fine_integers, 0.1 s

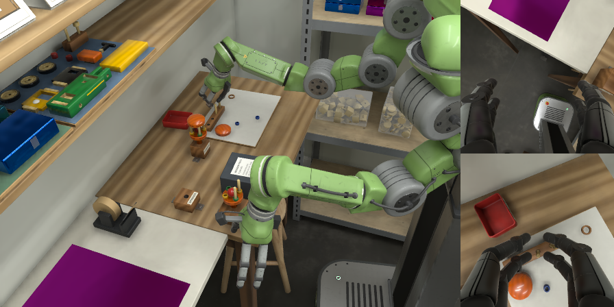R 666 -354 89, 35 -25 -90, -57 -82 1, 19, tips 18 -18 147, 18 17 147, -18 18 147, -18 -18 147. L 431 342 151, 25 7 -97, 26 -96 0, 126, tips 18 74 147, 18 -74 147, -18 -74 147, -18 74 147. Base. Camera 304 907 979, 18 -73 -66, -98 -18 -7
66636,-35448,8922,28083,-8689,6268,1904,1843,-1755,14660,1842,1749,14663,-1842,1795,14692,-1842,-1759,14682,43057,34197,15085,-30530,-4092,-3985,12610,1842,7401,14657,1842,-7406,14654,-1842,-7407,14654,-1842,7409,14653,0,0,0

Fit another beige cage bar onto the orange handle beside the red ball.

66531,-35493,7730,28160,-8752,6255,1920,1843,-1681,14688,1842,1673,14666,-1842,1807,14695,-1842,-1811,14688,43080,34197,15075,-30529,-4091,-3981,12610,1842,7401,14657,1842,-7408,14653,-1842,-7408,14653,-1842,7408,14653,7,0,0
